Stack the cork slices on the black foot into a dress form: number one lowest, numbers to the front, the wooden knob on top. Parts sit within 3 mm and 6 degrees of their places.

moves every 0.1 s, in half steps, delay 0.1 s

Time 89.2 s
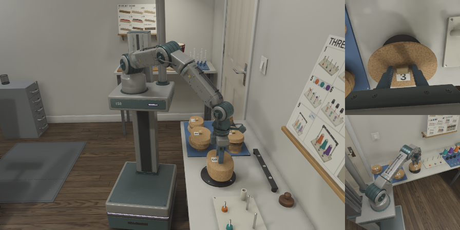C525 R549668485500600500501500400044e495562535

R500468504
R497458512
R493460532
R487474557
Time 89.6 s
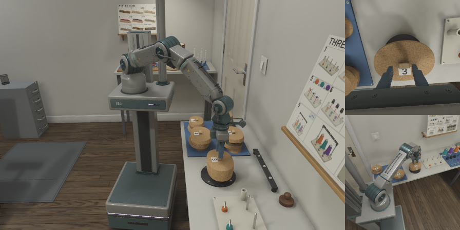C525 R549661489500600500501500400044e493554537

R484488580
R479494593
R477496599
R476496601
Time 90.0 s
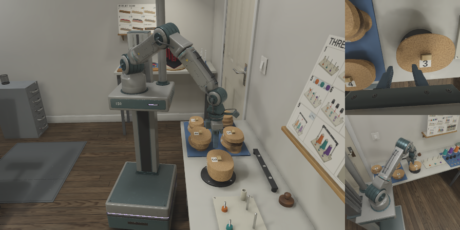C525 R545659508500600499501499400044e492540545

R476496599
R476496601
R476500601
R478502600
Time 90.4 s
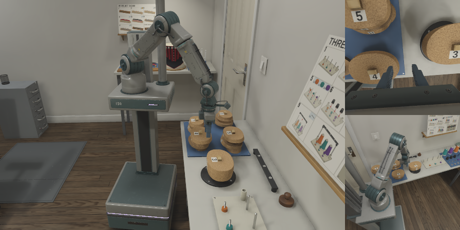C525 R539659529501600499501499400044e493530555

R479508593
R481518582
R484526560
R493526532
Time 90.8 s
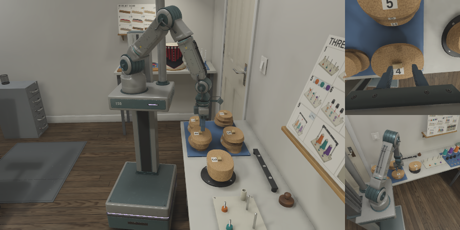C525 R535662547500600499501499400044e496526563

R497518512
hold
R500502500
hold
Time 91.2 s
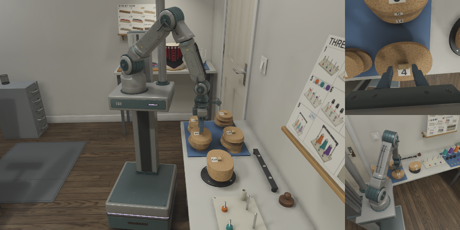C525 R535665548500600500501500400044e498528563

hold
R499504498
R497510497
R498518496
R499522498
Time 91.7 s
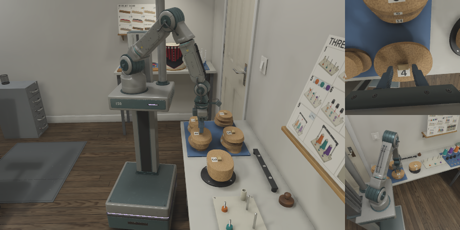C525 R535666548500600500501500400044e499529562

R500518500
R498512501
R500506500
hold
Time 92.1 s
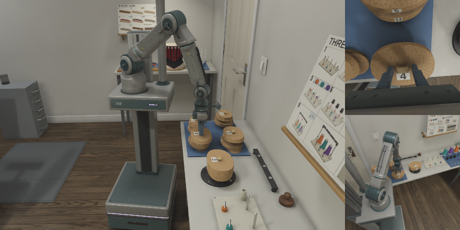C525 R535670548500600500501500400044e500532561

hold
R498500501501500502495
hold
R500500500
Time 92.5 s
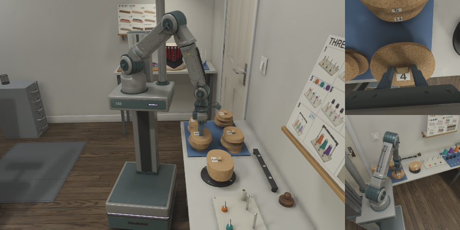C525 R534670548500600500501500400039e500532561

R500500500500500500480
hold
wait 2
R500498500
R500486500500500500490
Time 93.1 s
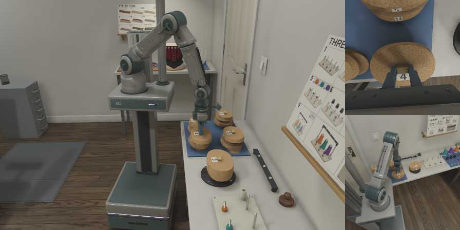C525 R535670548499600500501500400027e500532561

R500472500
R499450498
R501436493
R505444473
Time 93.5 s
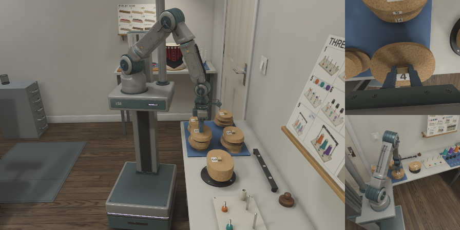C525 R535662547500600500501500400027e495525563

R511464453
R518480425e487510471
R523486406e491522462
R523490397499500498500
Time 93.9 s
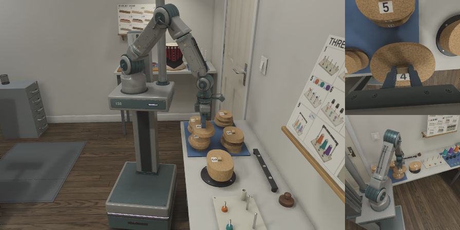C525 R538655535499600500501500400027e492527558

R524494394
R524496394
R524498394
R524502394
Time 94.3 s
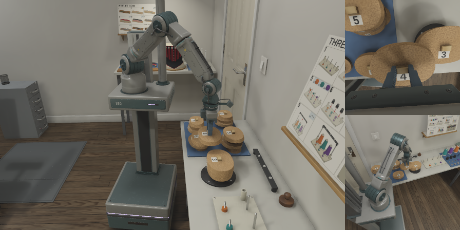C525 R543654512500600500501500400027e491536547

R523506397
R522514404
R519520418
R512524446
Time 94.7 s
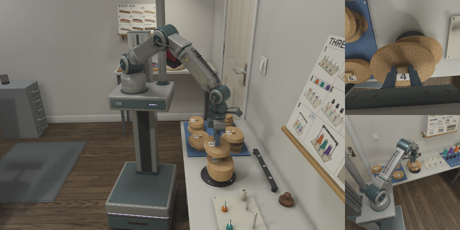C525 R548656491500600500501500400027e492551538

R507522472
R502512490
hold
R500500500
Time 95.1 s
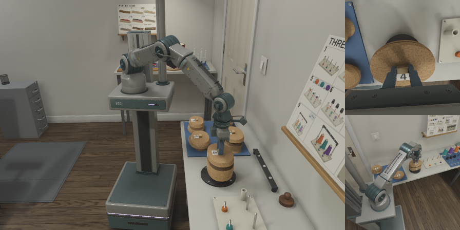C525 R549659485500600500501500400027e493556536

hold
hold
R500502500
R500508500
R500512500
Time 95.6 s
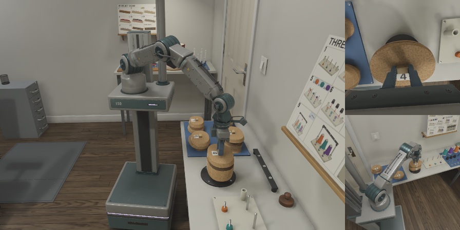C525 R549660485500600500501500400027e493557536

R501510502
R498510501
R498510501
R498510501
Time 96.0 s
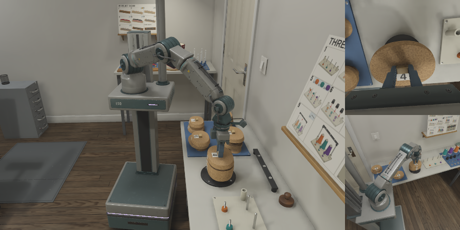C525 R549663485500600500501500400027e494558536

R500506500
R500504500
hold
hold
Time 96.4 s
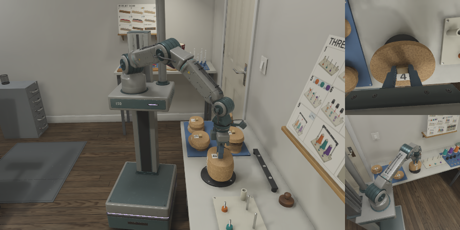C525 R549664485500600500501500400027e494559536

R500502500500500500517
hold
hold
hold
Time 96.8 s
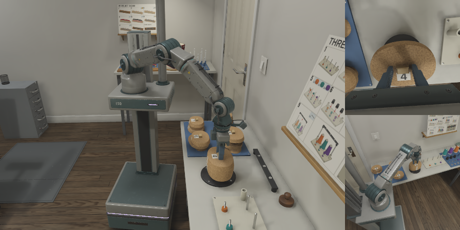C525 R550664485500600500501500400044e494559536

R498494501
R500480500
R502466504
R504454509
R513458529
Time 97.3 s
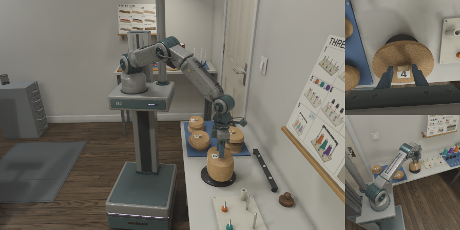C525 R550659486500600500501500400044e493555537

R526478556
R536496578
R545502592
R545504598
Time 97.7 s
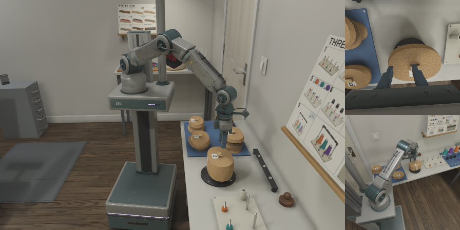C525 R556655499500600500501500400044e497548544

R546504600
R545506598
R545506598
R544510601
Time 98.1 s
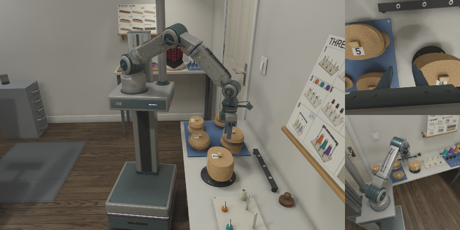C525 R566656520500600500501500400044e505544554

R544512601
R543518593
R539524583
R529528564
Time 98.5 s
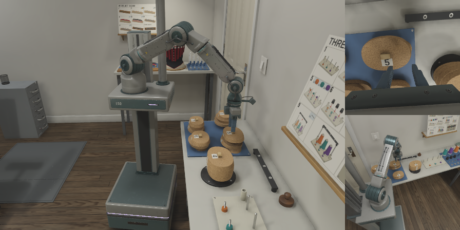C525 R575659541500600500501500400044e512545564

R518526538
R508518516
hold
hold
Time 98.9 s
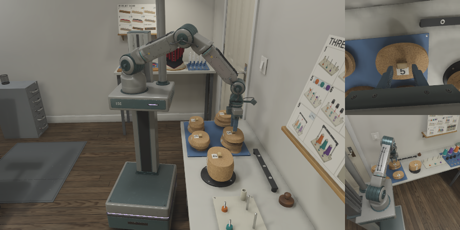C525 R579664548500600500501500400044e515548566

hold
R500504500
R498510501
R498520501
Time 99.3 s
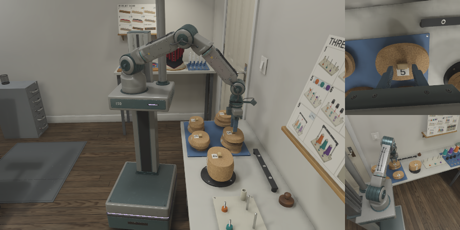C525 R578665548500600500501500400044e516548566

R500524500
R500520500
R500512500
R500506500
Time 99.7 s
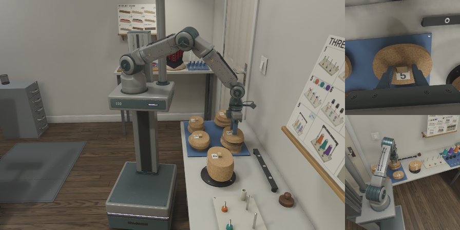C525 R578669548500600500501500400044e517551565

hold
hold
R498498501500500500495
hold
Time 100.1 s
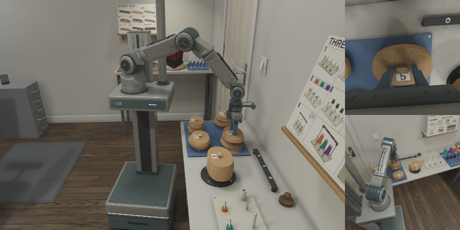C525 R578670548500600500501500400040e517551565

hold
R500500500
R500500500500500500480
hold
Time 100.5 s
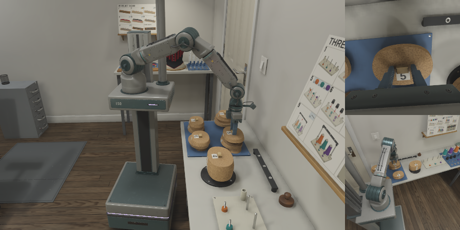C525 R578670548500600500501500400027e517551565

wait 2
R500498500
R500488500
R500474500
R497452499
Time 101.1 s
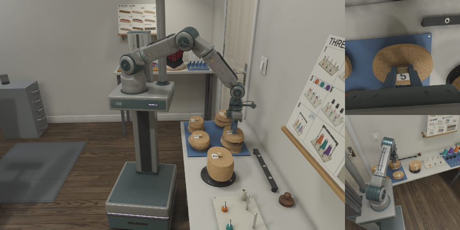C525 R579667548500600500501500400027e516549566

R497438495
R491440480
R481454463
R471464438
